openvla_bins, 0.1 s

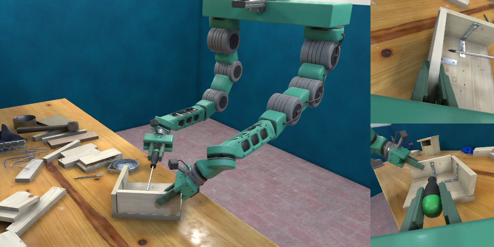R -109 127 1335, -5 48 -88, -100 -8 2, 27. L -84 238 1140, -78 57 26, 6 -35 93, 14. Base. Camera 692, 2 -93 -36

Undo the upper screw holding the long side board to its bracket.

128 128 127 124 147 91 3 128 128 128 128 128 128 0 128 128 128
